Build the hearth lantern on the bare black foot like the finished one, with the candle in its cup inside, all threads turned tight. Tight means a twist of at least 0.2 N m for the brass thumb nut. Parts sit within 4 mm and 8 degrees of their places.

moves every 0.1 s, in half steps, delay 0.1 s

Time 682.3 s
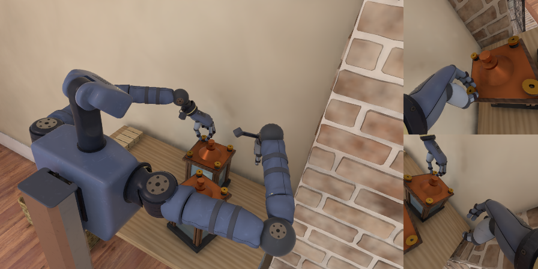C538 R563700479501600505518495598037t515521625i523572625m506573625r490540566l479539559e557677377 L516733546506600499400506505015t520468623i523440625m505437626r490457556l478458551e410684545

Lt499503500i500497500m500497500
Lt498503500i499497500m500496500
Lt497508500i500491500m500493499r500501502l500501501
Lt496510501i500489500m501493500r501504503l501502505
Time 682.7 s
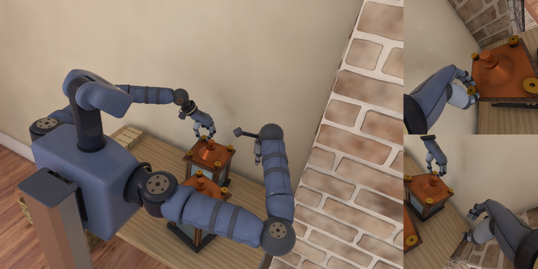C538 R563700480501600505518495598037t515521625i523572625m506573625r490540566l479539559e557677377 L516733547506600499400506505024t519473624i523435625m505432626r490457556l478458551e410684545

Lt496507501m501496500r500501505l500501503
Lt497503500i500497500r500501503l501502505
Lr500499505l501501504
Lt499499500
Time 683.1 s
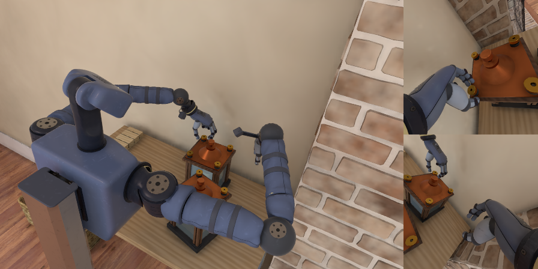C538 R563700480501600505518495598037t515521625i523572625m506573625r490540566l479539559e557677377 L516733547506600499400506505037t515479624i523427625m506428626r490459561l479461557e410684545

Lr500499503l500500502
Lr500500502l500500502
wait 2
Lr500501501
L498498499
L498494499
